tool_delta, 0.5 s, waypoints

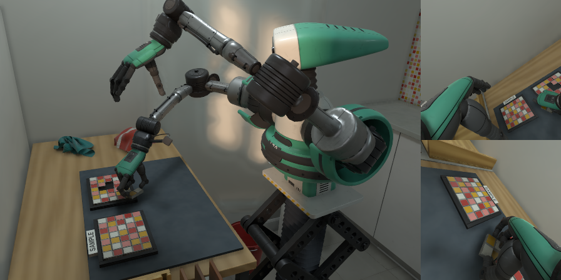R -231 601 954, 6 100 -2, -59 2 -80, 27, tips 17 18 107, 17 76 108, 6 45 63, -10 42 56, -22 42 51. L -175 241 854, 0 100 0, 92 0 38, 96, tips 15 12 123, 21 -106 124, 4 -106 125, -13 -107 122, -28 -104 102. Base. Camera 648, 1 39 92, 100 -2 0

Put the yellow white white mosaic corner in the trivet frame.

R414502495505499425485t500509497i502489496m500499501r499501499l500500500 L501500500500500500500 B501500500
